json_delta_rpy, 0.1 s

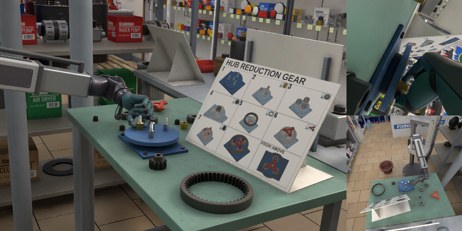R 661 226 55, 18 -94 -30, 98 17 7, 4, tips 14 29 122, 16 63 122, 7 32 70, -7 29 64, -17 31 57. Base. Camera 982 -986 480, -17 94 -30, 98 19 5

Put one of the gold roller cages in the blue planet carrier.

{"arm": {"position": {"x": 0.2, "y": 1.1, "z": 6.6}, "grip": 0.05, "thumb": {"thumb_x": 0.1, "thumb_y": -2.1, "thumb_z": 0.0}, "index": {"index_x": 0.0, "index_y": 1.5, "index_z": 0.0}, "little": {"little_x": -1.0, "little_y": 0.0, "little_z": -0.3}}}
